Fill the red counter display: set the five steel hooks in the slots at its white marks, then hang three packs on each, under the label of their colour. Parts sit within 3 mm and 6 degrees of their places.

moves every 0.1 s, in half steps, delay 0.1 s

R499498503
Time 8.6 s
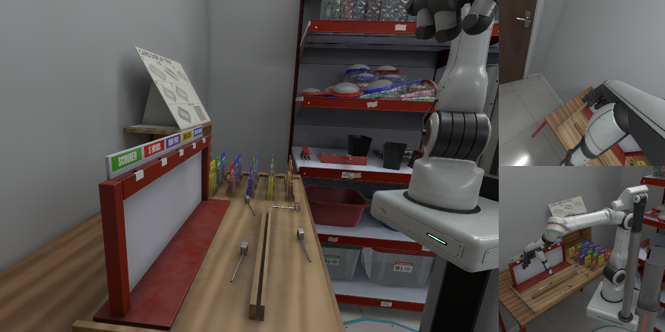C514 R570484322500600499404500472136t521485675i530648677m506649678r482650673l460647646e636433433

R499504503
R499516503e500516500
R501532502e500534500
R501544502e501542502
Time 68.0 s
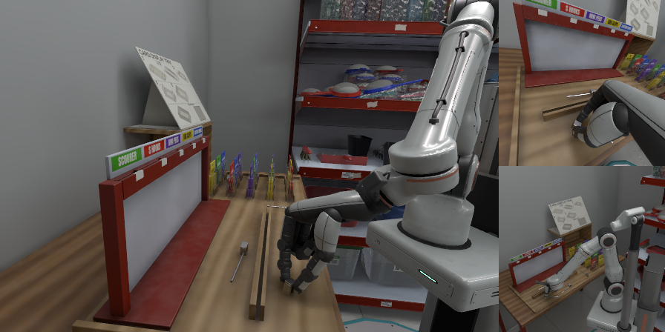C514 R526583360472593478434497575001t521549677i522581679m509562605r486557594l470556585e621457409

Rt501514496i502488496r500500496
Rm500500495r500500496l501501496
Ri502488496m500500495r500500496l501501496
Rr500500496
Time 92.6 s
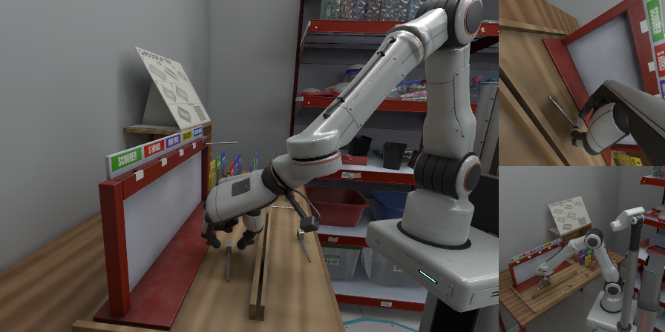C514 R494583389493588547400496494018t522539676i522594678m509562604r486557593l470556584e602462405

Rt500502500i500497500m500501500r501500500
R501498502t499498501i499501501m500500502r500500502
Rt500501500i500499500r499500500
Rt500500501m500500501r499500500
Rt500504500i500495500
Rt500504500
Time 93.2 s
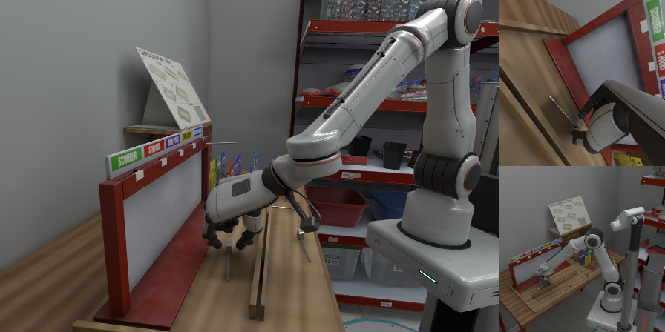C514 R494583389493588547400496494015t521541677i522592678m509562605r486557594l470556584e602462405

Rt500505500i500496500
Rt500504500i500495500
Rt500504500i500495500
Rt500504500i500495500
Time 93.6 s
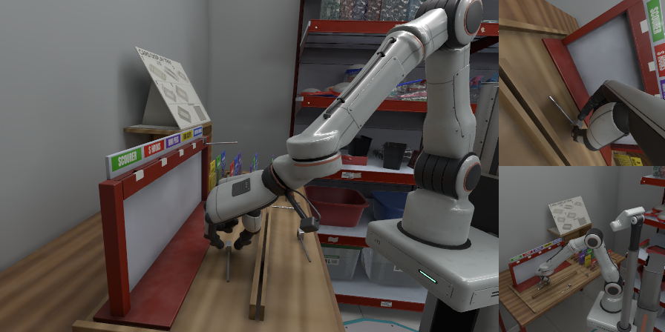C514 R494583389493588547400496494006t522547677i522586678m509562605r486557594l470556584e602462405

Rt500504500i501494500
Rt500504500i501495500
Rt499504500i500497500
Rt500504498i500496498m500500499
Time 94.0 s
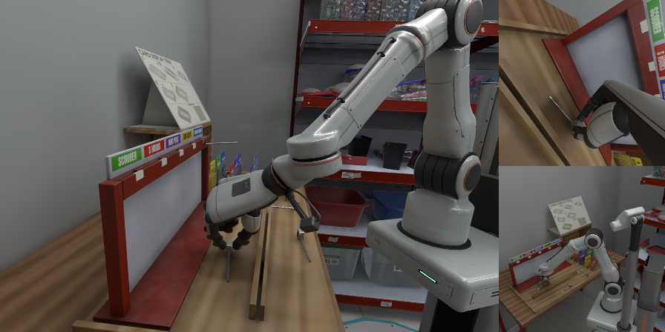C514 R494583389493588547400496494001t522550677i523582679m509562605r486557594l470556584e602462405

Rt500508497i501491496m500500496r500501496l500500497
Rt501512496i502487495m500499495r500500496l501500496
Rm500500495r500500496
Rt502512497i502489497m500500495r500500496l501501496
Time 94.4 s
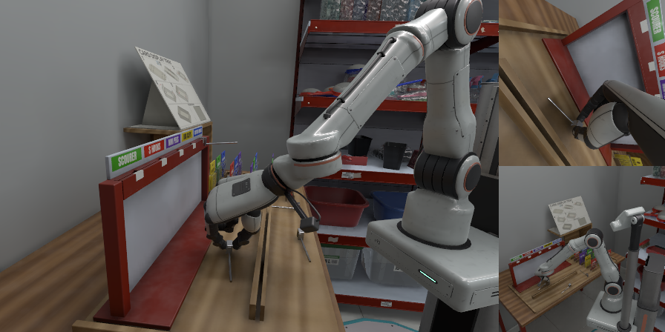C514 R494583389493588547400496494000t521550676i523580678m509562600r486557590l470556581e602462405

Rm500500496r500501496
Rm500500496r500501496l501501497
Rm500500496r500501496l500501497
hold
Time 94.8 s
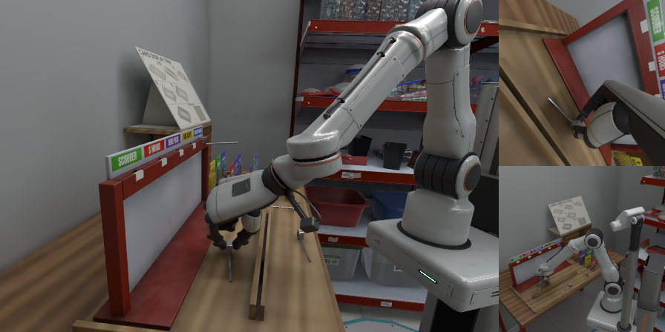C514 R494583389493588547400496494000t522551676i523580678m509562596r486558585l470557577e602462405

R501492502m500500496r500501496l500501497
R500482500498498501500m500500496r500501496l500501497
R499462496498488501500
R495444491497478499500m500501497r499502498l500501498
